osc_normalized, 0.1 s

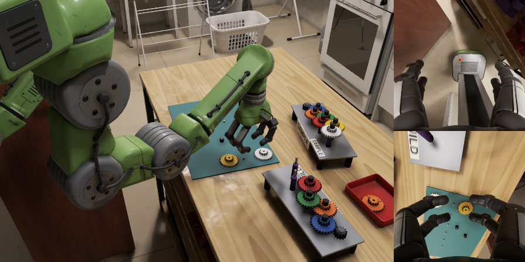R 474 -352 108, 0 -1 -100, -84 54 0, 33, tips 18 -25 130, 18 24 131, -18 25 131, -18 -25 131. L 363 138 106, 0 0 -100, 0 -100 0, 126, tips 18 74 147, 18 -74 147, -18 -74 147, -18 74 147. Base. Camera -285 -589 762, 70 37 -61, 44 -90 -4

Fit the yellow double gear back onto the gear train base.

[0.027, 0.101, -0.073, 0.006, 0.002, 0.113, 0.47, 0.000, 0.000, 0.000, 0.000, 0.000, 0.000, 0.000, 0.000, 0.000, 0.000, 0.000, 0.000, 0.000, 0.002, 0.000, 0.000, 0.000, 0.000, -1.00, 0.000, 0.000, 0.000, 0.000, 0.000, 0.000, 0.000, 0.000, 0.000, 0.000, 0.000, 0.000, 0.000, 0.000, 0.000]
